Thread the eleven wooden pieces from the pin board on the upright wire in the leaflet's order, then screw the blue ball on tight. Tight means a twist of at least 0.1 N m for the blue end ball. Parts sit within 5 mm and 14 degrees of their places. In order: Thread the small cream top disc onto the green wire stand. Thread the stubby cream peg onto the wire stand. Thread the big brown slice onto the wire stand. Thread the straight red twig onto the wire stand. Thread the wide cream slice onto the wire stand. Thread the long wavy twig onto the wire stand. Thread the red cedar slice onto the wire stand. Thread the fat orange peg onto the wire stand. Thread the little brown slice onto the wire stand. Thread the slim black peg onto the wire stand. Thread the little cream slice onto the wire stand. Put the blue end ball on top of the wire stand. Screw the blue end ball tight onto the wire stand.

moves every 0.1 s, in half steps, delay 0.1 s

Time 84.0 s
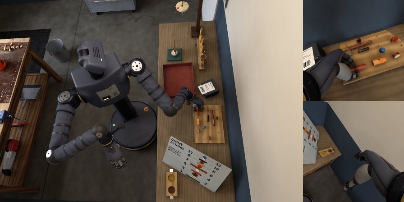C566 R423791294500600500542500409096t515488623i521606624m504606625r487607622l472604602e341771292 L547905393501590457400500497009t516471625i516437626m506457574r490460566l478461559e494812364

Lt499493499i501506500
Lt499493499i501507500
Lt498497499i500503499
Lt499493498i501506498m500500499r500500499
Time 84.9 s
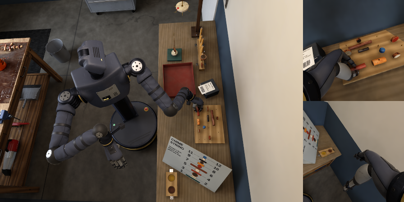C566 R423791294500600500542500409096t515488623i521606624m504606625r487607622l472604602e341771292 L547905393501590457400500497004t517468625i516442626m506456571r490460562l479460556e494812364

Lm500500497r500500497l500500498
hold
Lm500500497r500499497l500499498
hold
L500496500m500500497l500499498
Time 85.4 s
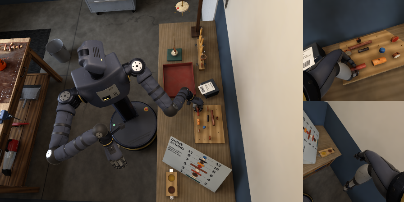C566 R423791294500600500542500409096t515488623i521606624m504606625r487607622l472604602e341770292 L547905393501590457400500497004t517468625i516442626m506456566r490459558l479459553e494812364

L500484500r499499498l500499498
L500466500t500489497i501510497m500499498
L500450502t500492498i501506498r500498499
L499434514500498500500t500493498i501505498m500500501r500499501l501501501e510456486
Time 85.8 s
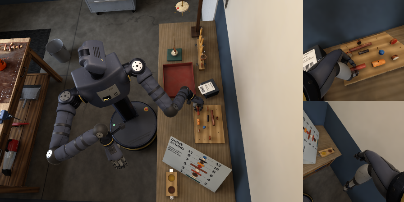C566 R424791294500600500542500409096t515488623i521606624m504606625r487607622l472604602e341770292 L547898393501590457400500497005t516468625i516441626m506455563r490458556l478458551e493807362

L498420536500492500500m500500502r500500502l501501502e520450492
L498416559500488500500i501507498r500501502e526456502
L497424575500486500500t501492498i501508498m500500501e532466514
L497430582500484500500t501491498i501510497e537474525
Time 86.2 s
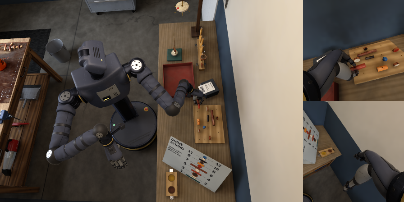C566 R424791294500600500542500409096t515488623i521606624m504606625r487607622l472604602e341770292 L546880405505591458401501489004t516467625i516441626m507455565r490458558l479459553e499798362

L497432583500482502500t501490497i501511496m500500499r500499499l500499499e538478530
L494432585500482502500t501491498i502509497m500500498r500499498l500499498e539480534
L490434586500484500500t501494498i501506498m500500499r500499499l500500499e540484540
L487438587498484500500m500500501r500500501l500501501e541488543
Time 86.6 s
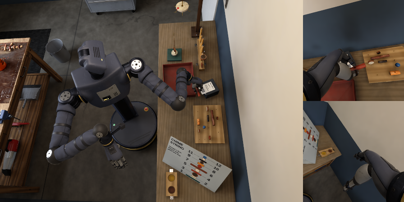C566 R424791294500600500542500409096t515488623i521606624m504606625r487607622l472604602e341770292 L545865424510591459403500476004t516468625i516441626m507455564r490457557l478458552e507793369

L483442588498482500500t500494498m500500502e541492551
L478446591500482500500r500501502e540496557
L474450592500484500500
L470454594500484500500
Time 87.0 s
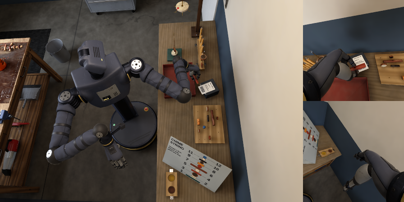C566 R424791294500600500542500409096t515488623i521606624m504606625r487607622l472604602e341770292 L541853445516591461407500463005t516468624i516441626m507456566r490458559l478459553e517793382

L465458595500482500500
L463460594500482500500
L463462594500484500500
L463462594500484500500
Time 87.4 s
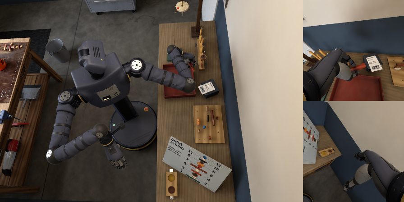C566 R424791294500600500542500409096t515488623i521606624m504606625r487607622l472604602e341770292 L533844466521591463413500451005t516468624i516441626m507455566r490458559l478459553e524794401

L463462596500484500500
L463462596500484500500
L463462594500482500500
L461462594500482500500
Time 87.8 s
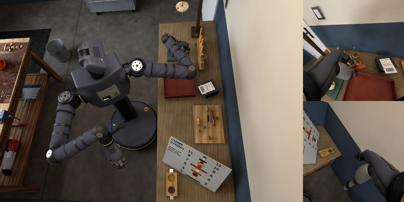C566 R424791294500600500542500409096t515488623i521606624m504606625r487607622l472604602e341770292 L525835487526590466420500440005t516468624i516441626m507455566r490458559l478459553e527792423

L461464596500484500500
L464472592500486500500
L465480588502490500500
L464488584502494500500
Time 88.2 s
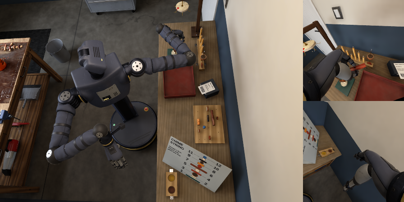C566 R424791294500600500542500409096t515488623i521606624m504606625r487607622l472604602e341770292 L517829508529590469427500432005t516468624i516441626m507455566r490458559l478459553e525785444

L462496581t501493498i501507498m500500501l501500501
L465500578t501492498i501508498l501500500
L465502578t501491498i501509497m500500499r499499499
L470502567t501490498i501510497m500500498r499499498l500499498
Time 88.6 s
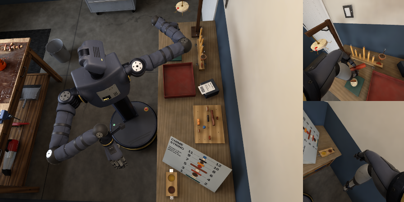C566 R424791294500600500542500409096t515488623i521606624m504606625r487607622l472604602e341770292 L509829526529590469427500431004t516468624i516441626m507456566r490458559l479459553e518776462

L478502548t501489497i502511496m500500497r500499498
L487500528t501487496i502512496r500499498
L495500511t501489497i502511497
Lt501493498i501507498r500500499
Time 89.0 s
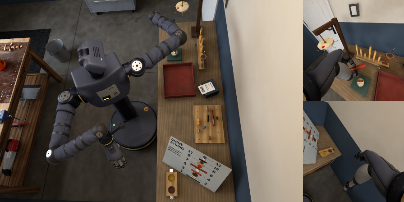C566 R424791294500600500542500409096t515488623i521606624m504606625r487607622l472604602e341770292 L506829533529590469427500431004t517467625i516441626m507455563r490457557l478458552e514773469

Lt501495499i501506498m500500501r500501501l500500501
Lm500500502l500501501
Lm500500503r500501502l501501502
Lt500493498
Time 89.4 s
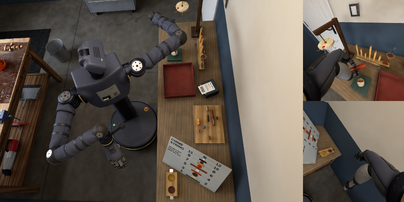C566 R424791294500600500542500409096t515488623i521606624m504606625r487607622l472604602e341770292 L506829533529591469428500431005t517468625i516441626m507456565r490458558l478459553e514773469

L499504498
L499510498
L500512500
L500512500
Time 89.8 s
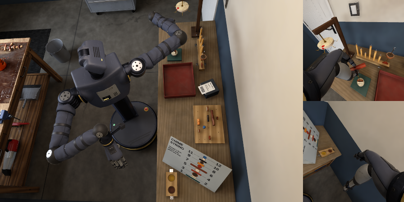C566 R424791294500600500542500409096t515488623i521606624m504606625r487607622l472604602e341770292 L506831533529591469428500431004t517468625i516441626m507456566r490458559l479459553e514773469

L500510500
L500510500
hold
hold
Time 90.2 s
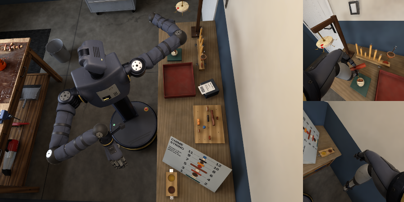C566 R424791294500600500542500409096t515488623i521606624m504606625r487607622l472604602e341770292 L506833533529591470428500431004t517468625i516441626m507456566r490458559l479459553e513773470

hold
L500512500
L498526500
L498542500
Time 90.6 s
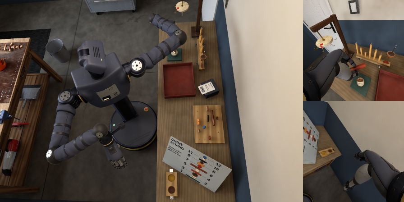C566 R424791294500600500542500409096t515488623i521606624m504606625r487607622l472604602e341770292 L506836533529591469427500431004t517468625i516441626m507456566r490458559l479459553e513774470

L500558500
L500572500
L500582500t501493498i501508498
Re500498500 L498586500t501492498i501509497m500500499e480522522
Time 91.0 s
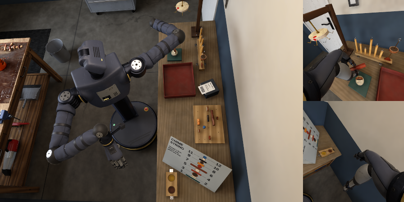C566 R424791294500600500542500409096t515488623i521606624m504606625r487607622l472604602e341770292 L506851533530590469427500431004t517467625i516441626m507456566r490458559l479459553e510775475

L500586500t501491498i501510497m500500498r500499498l500499499e478530524
L500586500t501490497i502511496l500499498
L498582500t501488497i502512496m500500498r500499498
L498570500i502512496
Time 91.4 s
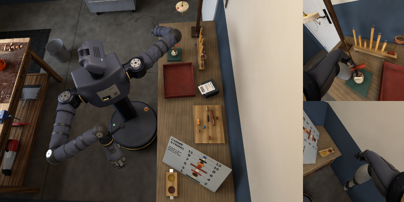C566 R424791294500600500542500409096t515488623i521606624m504606625r487607622l472604602e341770292 L506870533530590469427500431004t517467625i516441625m507455564r490457557l478459552e504781481

L500556500t501488496r500500499l500500499
L500540498m500500499
L500526498t500491497i501509497
L498514500t500497499i500503499
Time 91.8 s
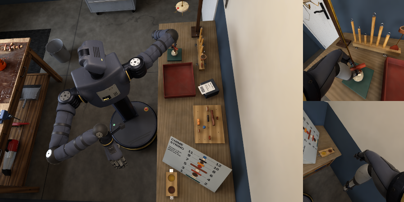C566 R424791294500600500542500409096t515488623i521606624m504606625r487607622l472604602e341770292 L506880533530590469427500431004t517467624i516441626m507455563r490457556l478459551e500785484

Lt500501500i500499500m500500501l500500501
L500500500t500502500i500498500
Lt500504501i500497500
Lt500504500i499496499
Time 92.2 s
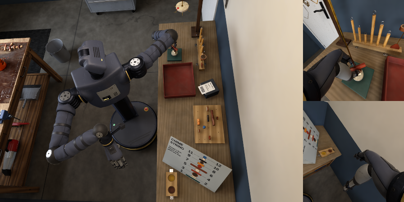C566 R424791294500600500542500409096t515488623i521606624m504606625r487607622l472604602e341770292 L506881533529591470428500431008t517470625i516439626m507455564r490457556l478458552e500785484

Lt499505500i499494500m500500502r500501502l501502502
Lm500503505r500502506l500501503
Li500497500m499501507r500501504l501502504
Ll501501505
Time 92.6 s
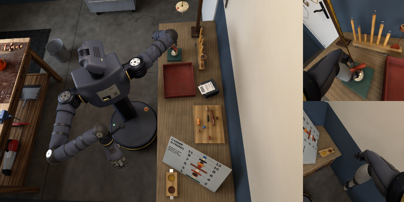C566 R424791294500600500542500409096t515488623i521606624m504606625r487607622l472604602e341770292 L506881533529591470428500431014t516474625i515433626m507458569r490459561l478460555e500785484

Lm500499504r500500502
Lt499500500m500500502l500500503
Lm500500502r500500502
Lm500500502r500500502
Lr500500502
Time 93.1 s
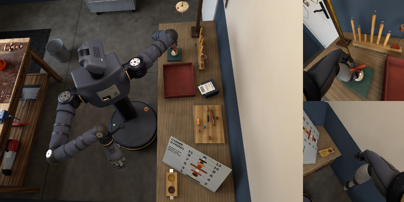C566 R424791294500600500542500409096t515488623i521606624m504606625r487607622l472604602e341770292 L506881533529591470428500431015t515475625i515432625m507457574r490459564l478461559e500785484

L498498501
L492486508r500501501
L481474520r500501501
L460472538
L440478545t500498500i500502500
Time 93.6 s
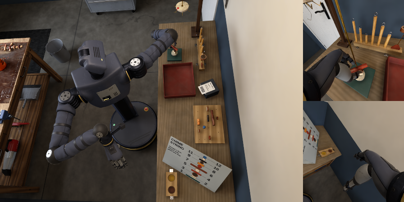C566 R424791294500600500542500409096t515488623i521606624m504606625r487607622l472604602e341770292 L503877536529591470427500431015t515475625i515432625m507457574r490460566l479461559e498785486

L426482509t500494499i500504499
L420482463t500498500i500502500e492488506
L431476428t500496499i500503500e507482497
L448472416500502500500t500501500i500500501
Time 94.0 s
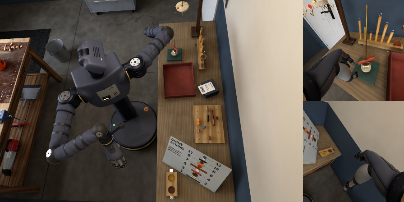C566 R423791294500600500542500409096t515488623i521606624m504606625r487607622l472604602e341770292 L487873535529591470428500431010t515471624i515434625m507457574r490460566l479461559e495783489

L486462412500508502500
L522452415498516501500i500499500
L544448418498520500500
L554448420500518500500
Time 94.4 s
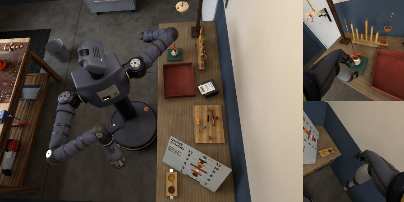C566 R424791294500600500542500409096t515488623i521606624m504606625r487607622l472604602e341770292 L485863516527591468423500436011t515472624i515434626m507457574r490460566l479461559e507779478

L559454417500518500500
L561460416500518500500
L562470414500518500500
L562480412498518500500
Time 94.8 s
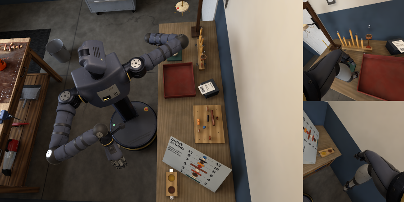C566 R424791294500600500542500409096t515488623i521606624m504606625r487607622l472604602e341770292 L498854498522592466415501447011t515472624i515434625m507457574r490460566l479461559e521779457

L564488412498518500500
L564492412500518500500
L562496410500516500500e521502386
L562500410500516500500e514498382
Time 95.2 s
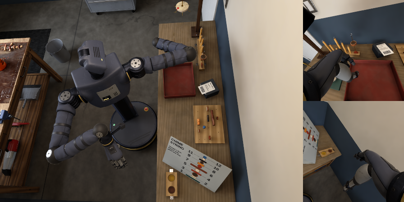C566 R424791294500600500542500409096t515488623i521606624m504606625r487607622l472604602e341770292 L512851478517592464409500459011t515472624i515434625m507457574r490460566l479461559e528779432

L562500410500516500500e503494385
L562500410500516500500e495482390
L562500412500516500500e486480394
L562500412500518498500e480476401
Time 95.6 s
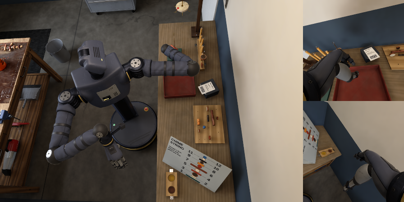C566 R424791294500600500542500409096t515488623i521606624m504606625r487607622l472604602e341770292 L526851457511592462404500471011t515472624i515434625m507457574r490460566l479461559e527776406

L562506412500518498500e475480406
L562514414500516500500e472482419
L559526415502516500500e472484430
L559536417502518500500e475490443
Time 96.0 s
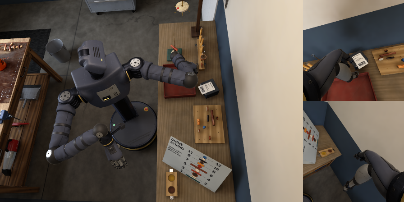C566 R424791294500600500542500409096t515488623i521606624m504606625r487607622l472604602e341770292 L539854438507592461401500484011t515472624i515434625m507457574r490460566l479461559e521772388

L556546421500518500500
L553556424500516500500
L550564430502516499500
L547570433502516499500
